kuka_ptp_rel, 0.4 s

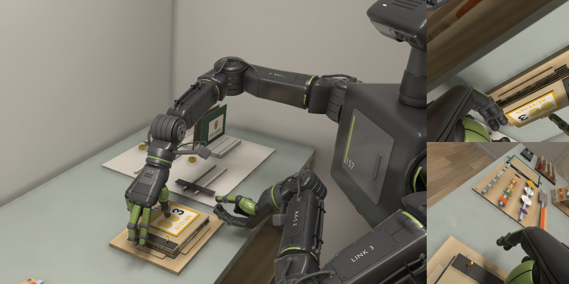R joints 92 40 -103 94 94 -42 -1, 521 -95 920, -6 2 -100, 59 80 -2, 96, tips 15 -12 123, 24 104 125, 6 105 126, -10 40 66, -22 38 59. L joints 53 7 -93 124 5 -86 -102, 359 -142 939, 83 -56 0, 7 10 99, 15, tips 15 -32 125, 24 -61 126, 7 -61 125, -10 -40 66, -22 -39 59. Torso joints 416. Base. Camera 567 738 1528, -18 -89 -42, -98 17 7

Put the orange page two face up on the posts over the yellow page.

R: PTP_REL {A1 1.56, A2 9.25, A3 2.85, A4 3.95, A5 4.49, A6 -4.59, A7 -6.86}
R: GRIP(71.4)
R: SET_thumb({thumb_x 0.0, thumb_y 10.6, thumb_z 0.5})
R: SET_index({index_x -0.2, index_y -13.6, index_z 0.7})
R: SET_middle({middle_x -0.2, middle_y -16.0, middle_z -0.5})
L: PTP_REL {A1 -0.01, A2 -0.08, A3 -0.02, A4 -0.02, A5 -0.02, A6 -0.07, A7 0.00}
L: GRIP(14.9)
